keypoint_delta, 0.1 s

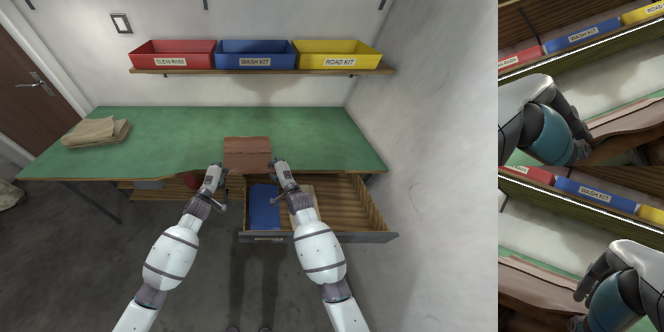R 114 645 545, -28 68 67, 0 -70 71, 22, tips 22 35 153, 30 78 155, 6 78 155. L -122 645 534, 27 62 74, 0 76 -65, 0, tips 21 -48 153, 31 -62 155, 6 -60 153. Base. Head 0 49. Camera 1464, 0 75 66, 100 0 0

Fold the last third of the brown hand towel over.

R500499497500495506500506495t500504500i500495500m500495500 L500500500t504468486i497524489m502508496 B500500500
